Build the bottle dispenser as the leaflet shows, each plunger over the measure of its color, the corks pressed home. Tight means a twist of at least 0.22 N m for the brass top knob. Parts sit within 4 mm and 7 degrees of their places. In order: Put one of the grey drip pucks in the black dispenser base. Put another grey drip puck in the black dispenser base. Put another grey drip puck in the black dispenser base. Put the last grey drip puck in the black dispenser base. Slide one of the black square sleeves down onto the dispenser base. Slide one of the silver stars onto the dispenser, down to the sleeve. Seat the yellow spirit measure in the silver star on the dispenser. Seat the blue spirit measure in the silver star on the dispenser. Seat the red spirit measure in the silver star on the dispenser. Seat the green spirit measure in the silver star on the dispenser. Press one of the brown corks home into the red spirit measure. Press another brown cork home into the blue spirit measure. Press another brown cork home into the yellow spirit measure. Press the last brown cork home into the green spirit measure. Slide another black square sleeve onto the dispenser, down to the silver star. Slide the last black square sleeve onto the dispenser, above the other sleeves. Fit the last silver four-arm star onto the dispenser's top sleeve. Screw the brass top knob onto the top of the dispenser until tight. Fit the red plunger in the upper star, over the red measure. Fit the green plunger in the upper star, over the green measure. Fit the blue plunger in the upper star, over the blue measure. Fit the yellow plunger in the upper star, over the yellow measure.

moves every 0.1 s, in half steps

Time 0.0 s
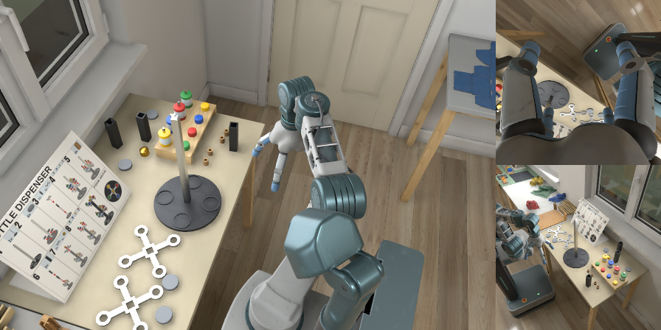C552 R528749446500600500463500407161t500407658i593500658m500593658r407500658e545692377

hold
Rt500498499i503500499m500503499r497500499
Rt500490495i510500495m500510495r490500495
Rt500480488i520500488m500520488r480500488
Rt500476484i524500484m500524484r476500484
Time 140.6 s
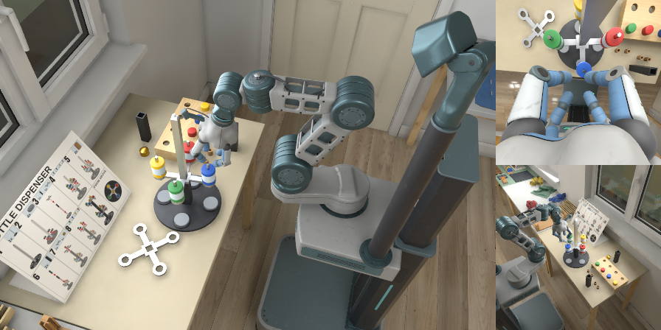C552 R475748455479598505582515556033t500473656i526500656m500525656r475500656e559681436

R502502611498506499500t500508497i486500494m500486494r512500494
R489512610498506499500t500495503i507500504m500509504r492500504
R479524604500506500500i508500504r492500504
R474538598500506500500i510500504
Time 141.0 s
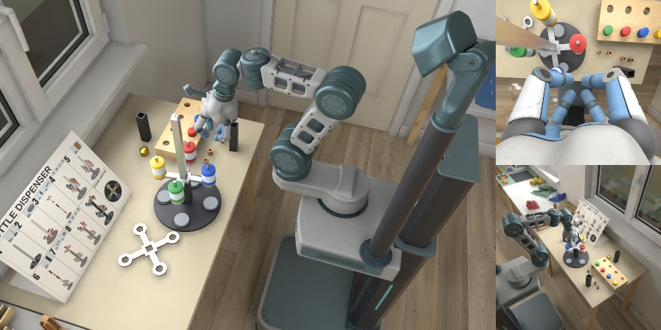C552 R475750475480598504584515553025t500476656i520500655m500520654r479500655e551678443

R470554587502506501500
R467570577502504501500r498500500
R473584564502504501500m500501500
R478594552
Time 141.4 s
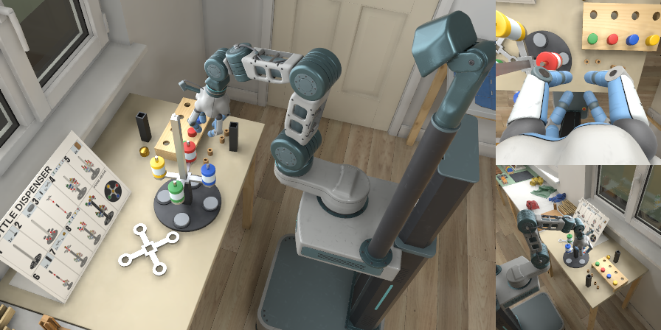C552 R468765495481598505586515549037t500472658i528500657m500528658r472500657e537675455

R482600537
R484604528
R488606521
R493606515
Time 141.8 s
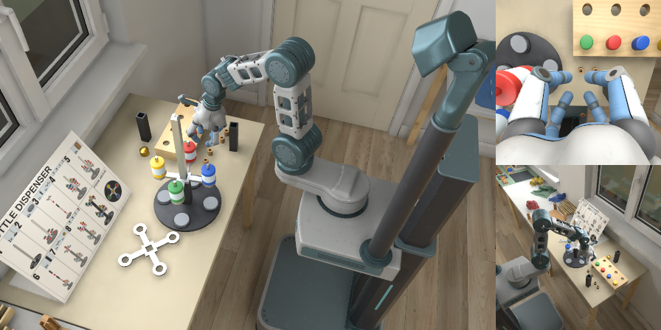C552 R464787502481598505586515549037t500472658i528500657m500528658r472500657e522677467

R495604509
R497596503
R497578500
R498558499
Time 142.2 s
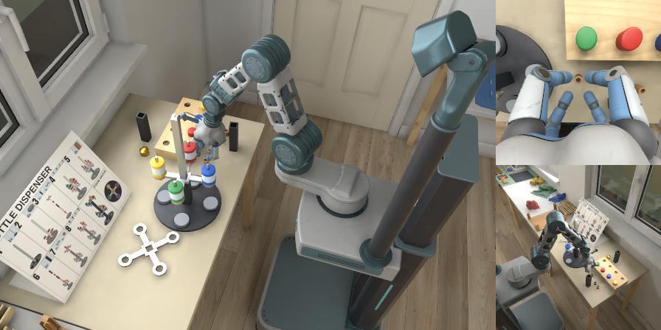C552 R464807503480598505586515549037t500472658i528500657m500528658r472500657e509683477

R500530497
R501510498
R501500498
hold
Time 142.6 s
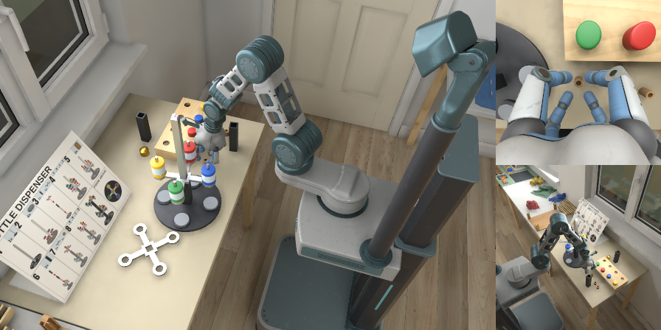C552 R464811503480598506586515549037t500472658i528500657m500528658r472500657e507685479

hold
hold
R498514499
R498530499t500507500i495500500m500494500r505500500
R499536502t500513500i489500500m500488500r512500500
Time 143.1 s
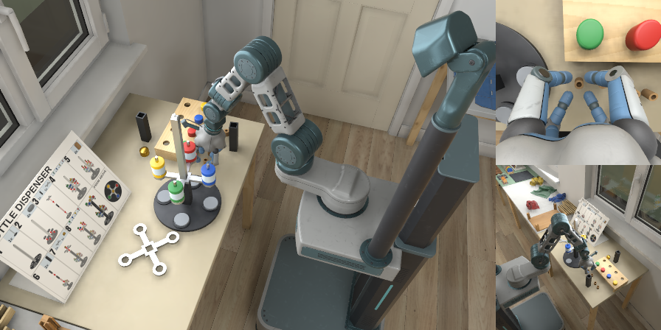C552 R464813503480598506586515549037t500472658i528500657m500528658r472500657e505687480

R500532500t500513500i489500500m500488500
R500520500t500506500i489500500m500489500r511500500
R500506500t500504500i495500500m500494500r505500500
Rt500503499i499500500m500498499r501500500
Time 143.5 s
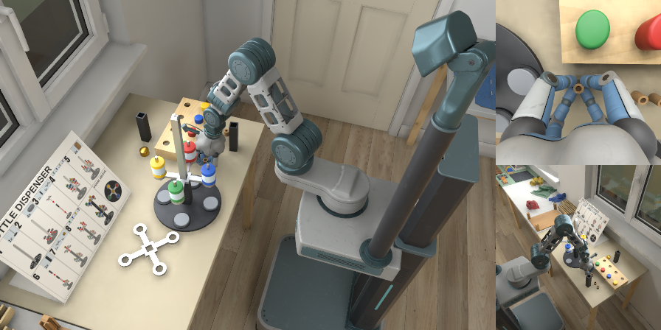C552 R463818503480598506586515549016t500483659i518500658m500518659r483500658e502689482

Rt500512494i486500492m500485491r514500492
Rt500520488i474500483m500473482r526500483
Rt500520488i473500482m500471481r528500482
Rm500471481r527500482
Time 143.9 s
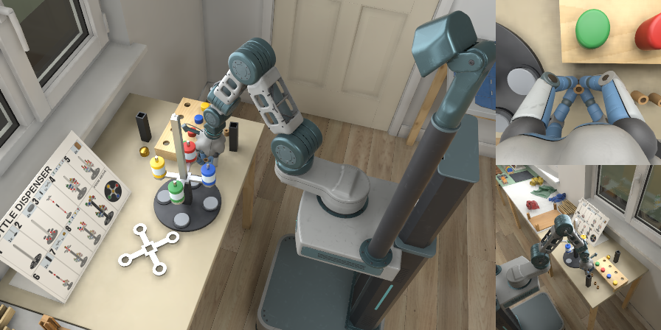C552 R464818503480598506586515549012t500486657i516500657m500517658r485500657e502689482

Rt500521487i471500480m500467478r530500479
Rt500522486i469500479m500466476r532500477
R500490500t500523486i469500478m500465476
R498474499i468500478m500465475r533500477
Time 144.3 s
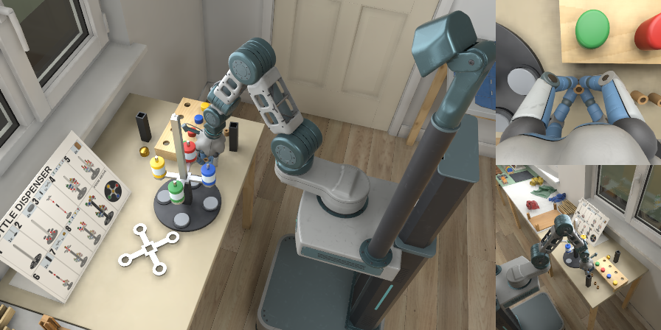C552 R463818503480598506586515549012t500486657i515500656m500516657r485500657e502689482

R497448497t500523485i468500477m500464474r533500476
R497422497
R498404496500496497500
R497396495501494496500
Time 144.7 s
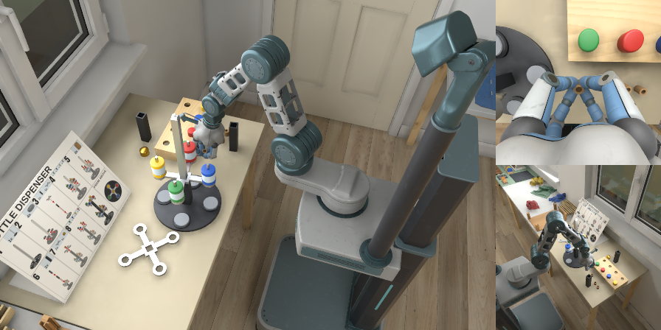C552 R463803502480598506585515550012t500486657i515500656m500516657r485500657e512681474

R495392493499492494500t500524485i467500476m500463473r535500475
R496390492499492494500i466500475m500463472r535500474
R496392489499490494500e554484467
R494396479498490496500
